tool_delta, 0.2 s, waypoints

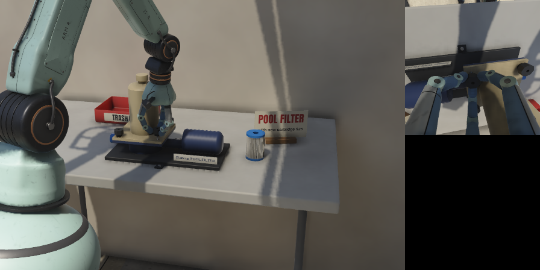R -133 526 1337, -9 99 10, -67 -14 73, 22, tips 0 -19 147, 17 9 145, -16 9 146. Base. Camera 1389, 0 38 93, 100 1 0

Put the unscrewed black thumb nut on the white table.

R500500487500500502485t500517492i481490489m520487488 B500500500
